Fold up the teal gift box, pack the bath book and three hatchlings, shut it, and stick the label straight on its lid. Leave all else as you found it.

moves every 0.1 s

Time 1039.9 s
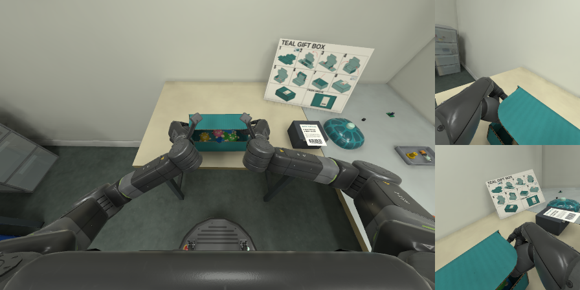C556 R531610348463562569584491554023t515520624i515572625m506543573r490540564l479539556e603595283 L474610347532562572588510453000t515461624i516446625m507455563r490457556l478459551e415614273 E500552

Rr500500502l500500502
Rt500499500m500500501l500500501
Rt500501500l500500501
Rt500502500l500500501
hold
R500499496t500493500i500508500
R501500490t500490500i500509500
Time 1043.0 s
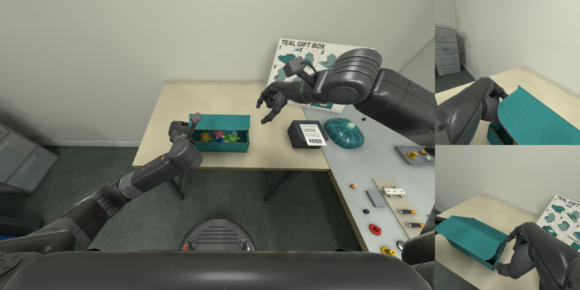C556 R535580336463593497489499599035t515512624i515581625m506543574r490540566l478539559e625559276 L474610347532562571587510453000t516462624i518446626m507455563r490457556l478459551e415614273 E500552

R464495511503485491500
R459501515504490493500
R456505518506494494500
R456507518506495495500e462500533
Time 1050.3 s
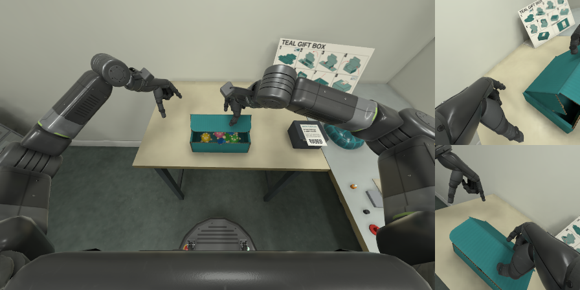C556 R512591343475597502477492597035t514512624i515581625m506543574r490540566l478539559e605563297 L457597364524597493457504410072t515512623i515394624m507456574r490460566l478461559e390577285 E500552

L509500516503518506500
Rt500500501 L510500516503519506500
L511501515503519506500
L512501514504518506500
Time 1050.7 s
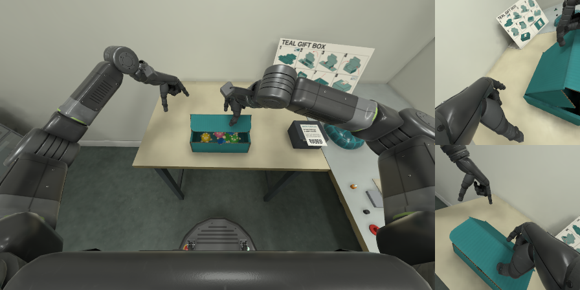C556 R512591343475597502477492597034t514513625i515581625m506543574r490540566l478539559e605563297 L460598371513599492434503425072t515512623i515394624m507456574r490460566l478461559e399575293 E500552

Rt501500500 L514501513505518506500
L516502512505519505500
L518503512505519505500
L519503511506518504500
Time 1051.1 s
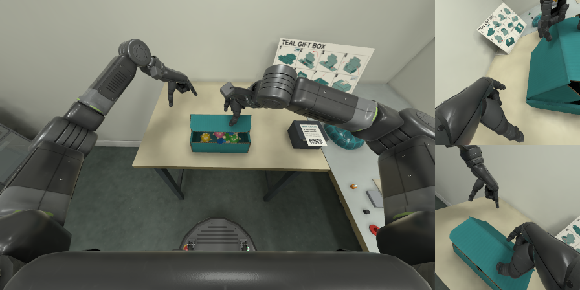C556 R512591343475597502477492597034t515513624i515581625m506543574r490540566l478539559e605563297 L467599377504600497416502445072t515512623i515394624m507456574r490460566l478461559e409573300 E500552

L522504509507518504500
L524505508508518503500
L526506507508518503500e522495510
L526506506508518502500
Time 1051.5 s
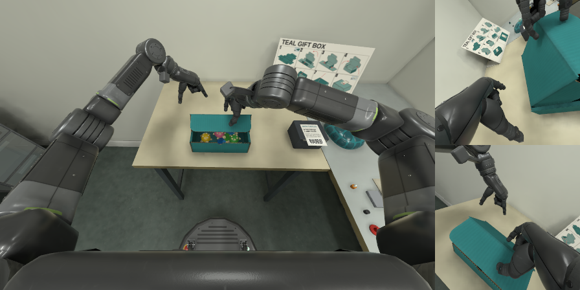C556 R512591343475597502477492597034t515513624i515581625m506543574r490540566l478539559e604563297 L476602381500600507405502469072t515512623i515394624m507456574r490460566l478461559e418571305 E500552

L525505506508517502500
L526507506508517502500
L529511506508517503500
L531516504507516503500
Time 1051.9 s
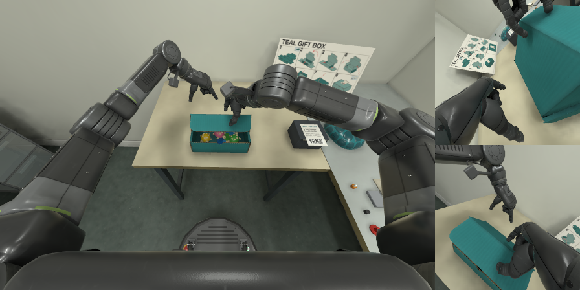C556 R512591343475597502477492597034t515513624i515581625m506543574r490540566l478539559e604563297 L488606384500598517400501494072t515512623i515394624m507456574r490460566l478461559e429570309 E500552

L530523500505511502500
L526529497503505501500
L523532495501502500500
L521530495
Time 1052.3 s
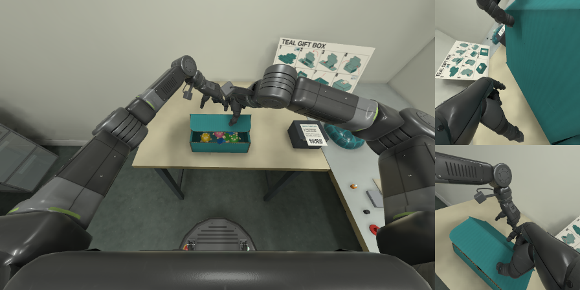C556 R511591343475597502477492597034t515513624i515581625m506543574r490540566l478539559e604563297 L498618384500598520400500502072t515512623i515394624m507456574r490460566l478461559e439573309 E500552

L513519496
hold
hold
Rt499500500
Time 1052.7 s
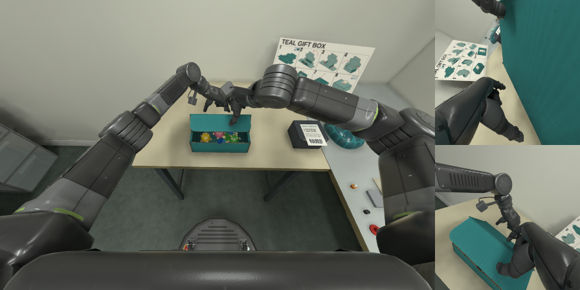C556 R511591343475597502477492597034t515513624i515581625m506543574r490540566l478539559e604563297 L501622383500598520400500502072t515512623i515394624m507456574r490460566l478461559e442576309 E500552

hold
L499499497
L499500493
L499501490500499500500
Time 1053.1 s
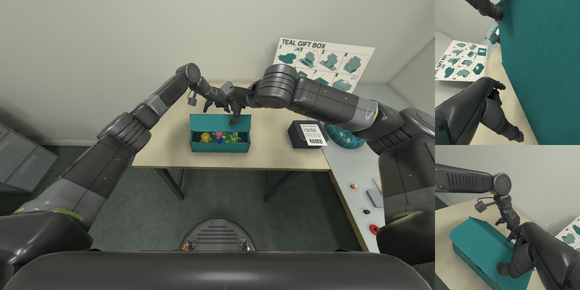C556 R511591343475597502477492597034t515513624i515581625m506543574r490540566l478539559e604563297 L501622382500598521400500501072t515512623i515394624m507456574r490460566l478461559e440577308 E500552

L499501489
L499502489500499500500
L499501489
L500501491500499500500
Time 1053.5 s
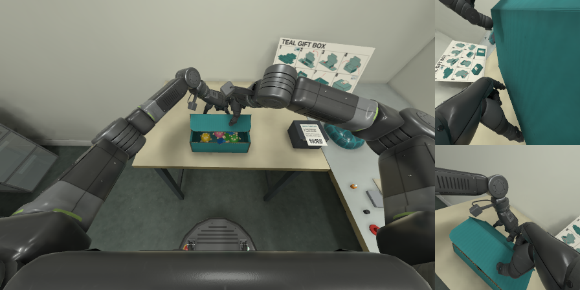C556 R511591343475597502477492597034t515513624i515581625m506543574r490540566l478539559e604563297 L501623377500598521400500500072t515512623i515394624m507456574r490460566l478461559e436580306 E500552

L499500495
hold
hold
hold
R501504497501502500500
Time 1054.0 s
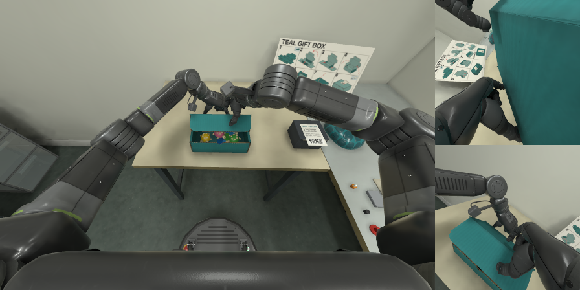C556 R512591343475597502477492597034t515513624i515581625m506543574r490540566l478539559e604563297 L501623377500598521400500499072t515512623i515394624m507456574r490460566l478461559e434581306 E500552

R502508495503504500500
R503511493504504500500
R502510493505504501500
R502511494510503500500
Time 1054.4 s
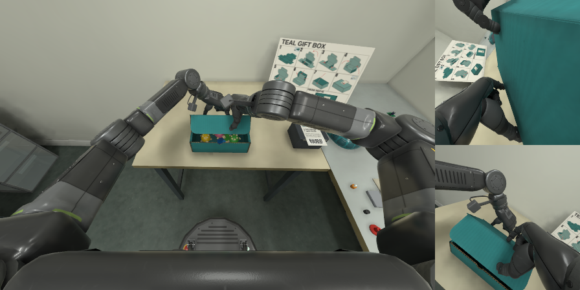C556 R513595341475596510483485597035t515513624i515581625m506543574r490540566l478539559e605566295 L501623377500598521400500499072t515512623i515394624m507456574r490460566l478461559e434581306 E500552

R501512495514502500500t499499500
R500512496515500500500
R499511499514500500500i500499501e503513493
R499510503509500500500
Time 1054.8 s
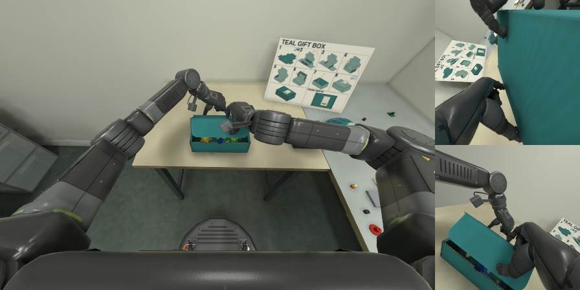C556 R513600341475592529484466593036t515511624i515581626m506543574r490540566l478539559e607572293 L501623377500598521400500499072t515512623i515394624m507456574r490460566l478461559e434581306 E500552

R499509506503500500500t499501500i500499500
R500509509498500500500
R500509510495500500500
R500509511493500500500t501507500i500495500m499500500r500500499l501500499
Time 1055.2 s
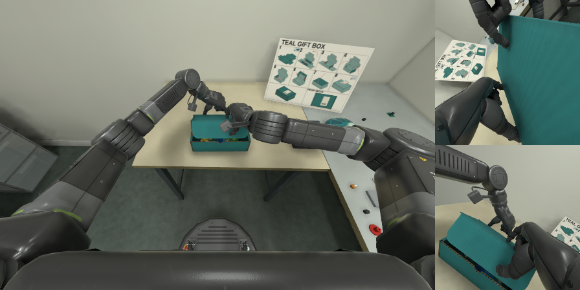C556 R513603344475593525484470594038t514508624i515580625m507543572r490540566l478539559e607573293 L500623378499598521400500499072t514512623i513395624m507456574r490460566l478461559e435581306 E500552

R500510510493500500500t501510500i500493500m500501499r500500497l501501498
R500510507m500501498l501500498 Lt501500500i502500500
R500511501m500500497r500500497l500500498 Li503500500
R500514497502500499500m500500497r500500497l500500498 Li503499500
